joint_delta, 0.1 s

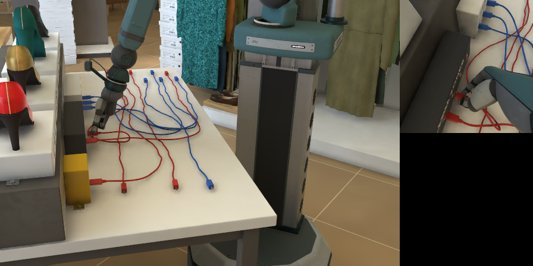R joints 47 59 99 3 119, 474 -409 38, 75 -3 -66, -62 -36 -69, 0, tips 13 36 124, 16 56 125, 7 45 63. Torso joints 699. Base. Camera 1583 372 628, -85 -34 -41, -38 93 2

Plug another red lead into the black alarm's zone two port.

R500508473527511500t508528487i506472485m500500500 B500500500
